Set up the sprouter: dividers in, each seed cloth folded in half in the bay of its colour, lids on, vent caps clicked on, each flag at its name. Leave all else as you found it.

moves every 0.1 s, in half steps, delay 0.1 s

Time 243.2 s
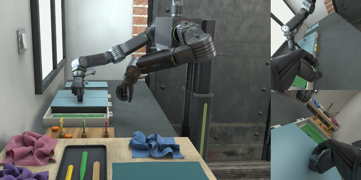C515 R430614626500600498508498400033t513517604i521562605m506562605r491535548l481535544e473564706 L494601585507600505556500417019t513476604i517445605m504445605r489445602l477444592e566532534

Rt500498500
R500494503i499501500r500500502l500499502
R502484501l500500501
R503472502r500500502l500500501
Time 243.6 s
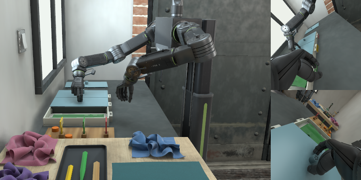C515 R430614626500600498508498400040t513513604i520565605m506566605r491534552l482533548e473564706 L494601585507600505556500417019t513476604i517445605m504445605r489445602l477444592e566532534

R503458502
R502450511r500500502
R498446523500502500500l501500501
R495454548500506500500
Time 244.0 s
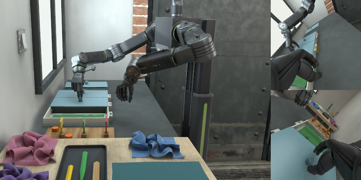C515 R430607626500600498508498400040t513513604i520565605m506566605r491534554l482533549e472562708 L494601584507600505556500417019t513476604i517445605m504445605r489445602l477444592e566532534

R493468576500512500500r500500501
R492482602500516500500
R491488616501520498500
R490490625501520498500
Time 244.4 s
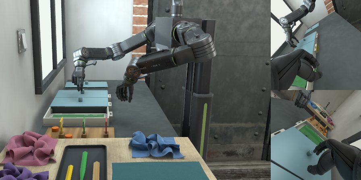C515 R429602639499600498501498400040t513513604i520565605m506566605r492534555l482533550e472561719 L494601585507600505556500417019t513476604i517445605m504445605r489445602l477444592e566532534

R489490627501522498500e522488604
R488490628503520500500
R488490628503522500500
R489492630501520498500
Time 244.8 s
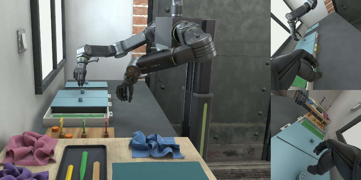C515 R427601660499600499489499401040t513513604i520565605m506566605r492534555l482533550e476560737 L494601585507600505556500417019t513476604i517445605m504445605r489445602l477444592e566532534

R490490628501520498500
R490492628501520498500
R489492627501520498500
R488492628501520498500
